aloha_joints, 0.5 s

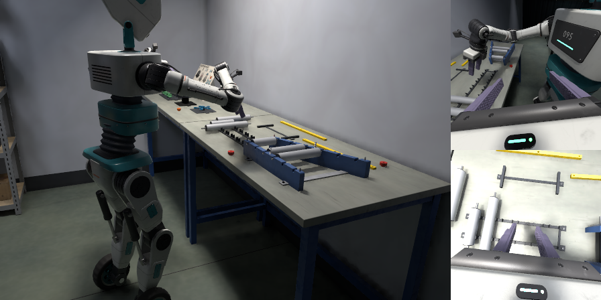R joints 67 32 -58 98 -133 100 73, 582 -188 130, 43 -10 -90, -36 -93 -7, 52. L joints 47 57 -25 113 -45 84 -40, 335 121 304, -25 -88 -41, -97 19 18, 128. Torso joints 386. Base. Camera -734 -1379 523, 68 66 -32, 70 -71 1
[0.818, 1.000, -0.437, 1.978, -0.781, 1.471, -0.698, 1.00, 1.166, 0.557, -1.020, 1.718, -2.322, 1.753, 1.278, 0.41, 0.386, 0.000, 0.000, 0.000]

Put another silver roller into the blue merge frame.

[0.816, 1.000, -0.437, 1.978, -0.780, 1.471, -0.699, 1.00, 1.221, 0.217, -1.126, 1.384, -2.439, 1.666, 1.337, 0.41, 0.386, 0.000, 0.000, 0.000]
